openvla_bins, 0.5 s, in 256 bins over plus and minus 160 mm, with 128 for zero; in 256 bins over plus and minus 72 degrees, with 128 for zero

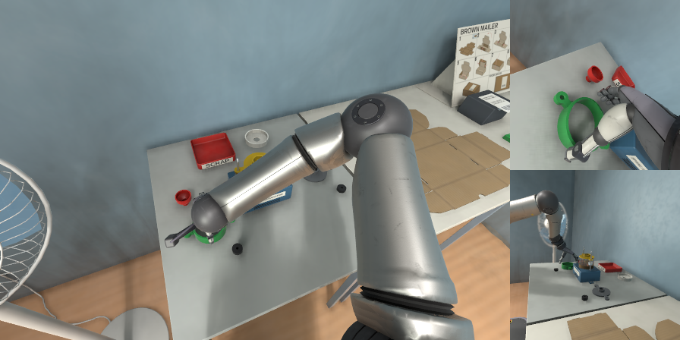R -127 132 619, 0 67 74, -37 -69 63, 81, tips 13 -17 100, 18 97 100, 3 96 102, -11 97 98. Base. Head -22 48. Camera 581, 0 -67 -74

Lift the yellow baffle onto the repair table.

129 126 125 128 128 128 255 128 128 128 128 128 128 128 128 128 128 128 128 128 128 128 128 128
